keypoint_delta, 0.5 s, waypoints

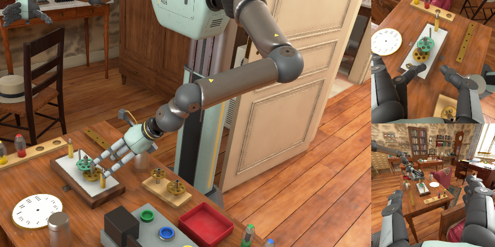R -535 434 1331, 35 7 -93, -93 -8 -35, 126, tips 0 -75 145, 23 74 147, 0 74 147, -23 74 147. L -135 663 882, -62 74 26, 40 1 92, 28, tips 0 24 145, 23 -101 131, 0 -22 147, -23 -101 131. Base. Camera 791, 5 52 85, 99 -10 0

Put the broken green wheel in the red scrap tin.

R500500500 L421503490519501520503502517t500500500i500498498m500500500r500498498 B500500500
